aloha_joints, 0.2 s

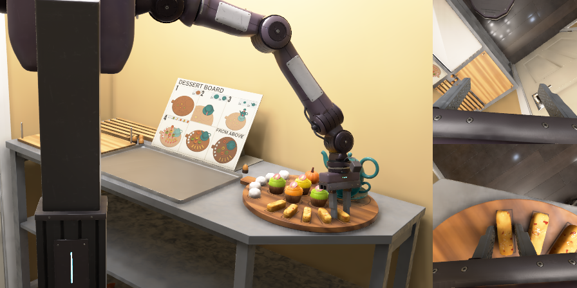R joints 20 78 -127 47 3 29 85, -10 -740 38, -23 -6 -97, -24 97 0, 32. L joints 149 19 -138 83 -81 56 134, 512 190 591, 0 0 -100, 0 100 0, 110. Torso joints 909. Base. Camera -1384 -116 665, 94 -17 -29, -16 -99 5
[2.607, 0.326, -2.401, 1.443, -1.416, 0.984, 2.338, 1.00, 0.347, 1.354, -2.211, 0.817, 0.051, 0.513, 1.491, 0.29, 0.909, 0.000, 0.000, 0.000]

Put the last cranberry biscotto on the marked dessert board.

[2.607, 0.326, -2.400, 1.443, -1.416, 0.984, 2.338, 1.00, 0.359, 1.363, -2.214, 0.835, 0.041, 0.505, 1.481, 0.29, 0.909, 0.000, 0.000, 0.000]
